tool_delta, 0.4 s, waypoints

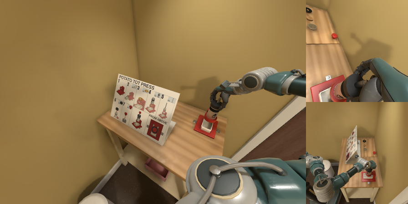R 340 371 432, 0 100 -1, -10 1 99, 52, tips 15 11 124, 24 78 125, 6 78 126, -10 40 64, -21 39 58. Base. Camera 563, 0 64 77, 100 0 0

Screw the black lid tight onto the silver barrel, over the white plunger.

R501498501501500568484t502534493i498480496m499478493r500500496l501500497 B500500500
